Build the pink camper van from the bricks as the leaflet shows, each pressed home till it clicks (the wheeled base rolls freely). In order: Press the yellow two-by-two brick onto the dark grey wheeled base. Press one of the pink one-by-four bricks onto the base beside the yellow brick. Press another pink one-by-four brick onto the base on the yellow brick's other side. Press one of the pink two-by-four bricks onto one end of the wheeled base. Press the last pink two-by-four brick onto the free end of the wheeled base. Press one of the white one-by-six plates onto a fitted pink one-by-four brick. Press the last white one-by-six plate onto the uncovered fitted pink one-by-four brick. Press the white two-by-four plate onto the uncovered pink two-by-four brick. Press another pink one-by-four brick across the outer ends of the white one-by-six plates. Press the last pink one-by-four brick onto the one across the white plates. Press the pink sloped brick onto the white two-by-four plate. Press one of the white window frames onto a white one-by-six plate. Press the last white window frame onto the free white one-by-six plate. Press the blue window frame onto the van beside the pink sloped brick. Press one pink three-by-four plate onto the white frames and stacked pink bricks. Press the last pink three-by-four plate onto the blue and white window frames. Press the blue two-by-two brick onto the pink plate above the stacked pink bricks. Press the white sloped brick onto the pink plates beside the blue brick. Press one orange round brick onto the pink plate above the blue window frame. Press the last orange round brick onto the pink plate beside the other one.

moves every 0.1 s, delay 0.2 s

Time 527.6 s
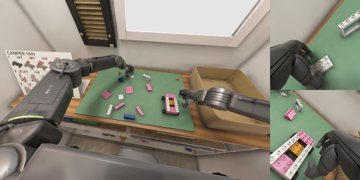C551 R567608321486599500499500600022t514515591i513564592m505537562r491534555l482533550e627548246 L491626395512599492444500417023t513485591i513436592m505463562r492467555l482468550e433559320 E508551

R538461508502471493500 L499504499t501496500i501505500
R532467507503475494500 Lt501497500i501505500m500500501
R525473505502479495500 Lt500497500i500501500
R517481503502485497500 Lt500501500i500501500
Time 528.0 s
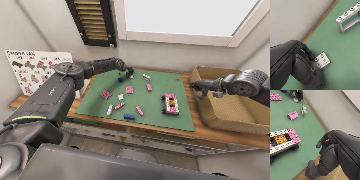C551 R582595324495600498466500594022t514515591i513564592m505537562r491534555l482533550e629545238 L491630395512599492444500417017t514482590i514441591m505463562r492467555l482467550e434562320 E508551

Lt500499499i500504499m500500499l500500499
L501496497t500496498i501506497m500500497r500500498l500500498
L505489494500499500500t500494498i501507497
R499499499 L512481488500497500500t500493498i501508497m500500497r500500497l501500498
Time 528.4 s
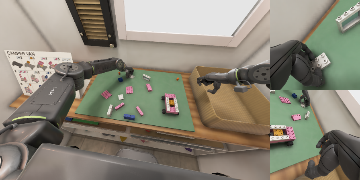C551 R589588326499600500448500586022t514515591i513564592m505537562r491534555l482533550e629545237 L491630395512599492444500417017t514482591i514442592m505463563r492467555l482467550e434562320 E508551

L522477480500495500500m500500497l501500498e500467503
L532476471500494500500r500500498
L539477464500493500500m500500497r500500498l500500498
L543479459500491500500e514468502
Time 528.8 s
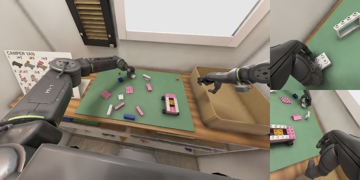C551 R589587326500600500448500585022t514515591i513564592m505537562r491534555l482533550e629545237 L495625392512599493447500415016t514481591i514442592m505463559r492467552l483467547e433556320 E508551

R499499499 L546481457500490500500m500500497r500500498l500500498e515479501
L548483456499490500500e520485501
L549484456500490499500e527488502
L549485457500490499500m500499498r499499498l500499498e531488501
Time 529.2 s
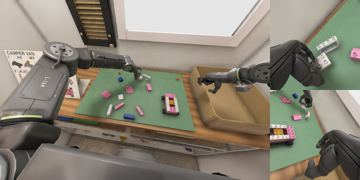C551 R589587326500600500448500585022t514515591i513564592m505537562r491534555l482533550e629544237 L509618379512599494455500411016t514481591i514442592m505463556r492467550l482466545e437543321 E508551

L549487456500490499500e534494501
L549489456500490500500e535505501
L549490456500490500500e540509500
L549492456500491499500r500499500e544505497
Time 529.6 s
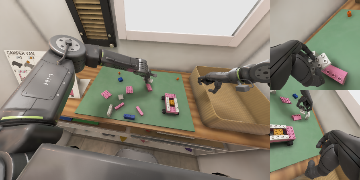C551 R589587326500600500448500585022t514515591i513564592m505537562r491534555l482533550e629544237 L526613364513599496465500406017t514481591i514442592m505462553r492466548l482466543e446539321 E508551

Re499496502 L549495456500491499500
L546498459500491499500e548508492
L541501463500492500500e542520492
L532506470500493500500e532531494
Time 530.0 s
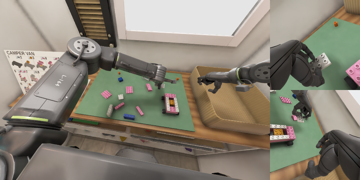C551 R589587326500600500448500585022t514515591i513564592m505537562r491534555l482533550e629544237 L543610350513599497476501403017t514481591i514442592m505462553r492465548l482465543e460540321 E508551

L523510478e521532495
L513510486500497499500e513526496
L506507493e508517497
Re500499501 L502502497
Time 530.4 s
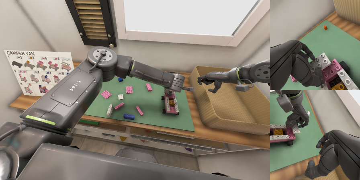C551 R589587326500600500448500585022t514515591i513564592m505537562r491534555l482533550e628543237 L555612339513599498485500401017t514481591i514442592m505462553r492465548l482465543e472548318 E508551

L500501498500500500500
hold
hold
hold
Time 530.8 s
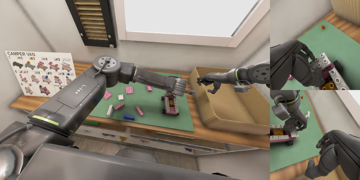C551 R589588326500600500448500585022t514515591i513564592m505537562r491534555l482533550e628544237 L558614337514599498486500401017t514481591i514442592m505462553r492465548l482465543e474553318 E508551

Rt500498503i500503504m500499503
Rt501492510i501511511m499504519
Rt502483513i503519513m499519536
Rt501478509i504520508m499546537
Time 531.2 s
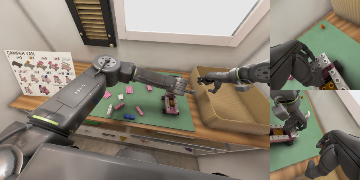C551 R589587326500600500448500585024t514514592i513566594m505536564r491534555l482533550e628544237 L558614337514599498486500401017t514481591i514442592m505462553r492465548l482465543e474553318 E508551

Rt499482503i505511502m500545523
Rt498490500i504506499m502535507
hold
Rt499499500
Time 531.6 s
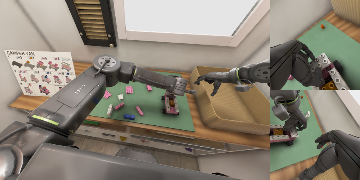C551 R589587326500600500448500585079t514492604i518587605m504579605r491534555l482533550e628544237 L557614337514599498486500401017t514481591i514442592m505462553r492465548l482465543e474553318 E508551

Rm500502500
Rt500502501i500494501m500497500
Rt500508501i500488501m500491500 L498501497499500498500
Rt500512501i500486501m500488500 L498503495498501497500
Rt500512501i501488500m500488500 L498504495e494510501
